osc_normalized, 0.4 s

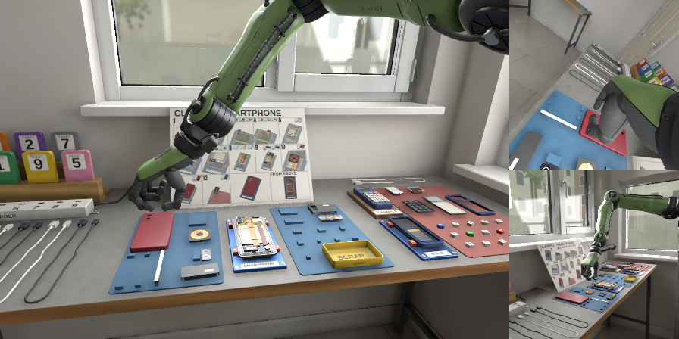R 479 -462 102, 4 0 -100, 100 -5 4, 5, tips 18 33 107, 18 61 108, 6 43 75, -10 40 67. Base. Camera 383 94 375, -16 -93 -32, -99 17 2

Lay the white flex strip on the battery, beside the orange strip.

[0.000, 0.000, -0.249, 0.000, 0.000, 0.000, 0.90, 0.000, 0.000, 0.000, 0.000, 0.000, 0.000, 0.000, 0.000, 0.000, 0.000, 0.000, 0.000, 0.000, 0.000, 0.000]
